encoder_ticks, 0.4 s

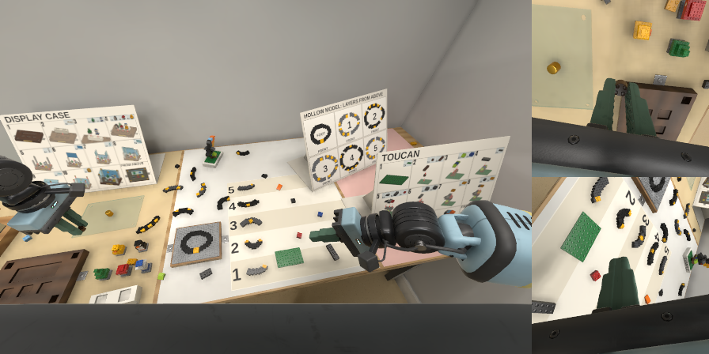R joints 80 67 -89 133 -107 31 -92, 356 -126 133, 21 73 -65, 32 58 75, 0. L joints 119 85 -116 105 87 -76 -66, 386 504 124, -1 0 -100, -100 -6 1, 14. Torso joints 471. Base. Head 0 48. Camera 149 0 588, 67 0 -74, 0 -100 0
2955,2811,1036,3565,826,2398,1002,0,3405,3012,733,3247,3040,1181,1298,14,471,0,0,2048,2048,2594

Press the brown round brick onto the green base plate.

2907,2842,1046,3537,970,2376,1169,0,3437,2933,683,3393,3016,1201,1531,0,470,0,0,2048,2048,2594
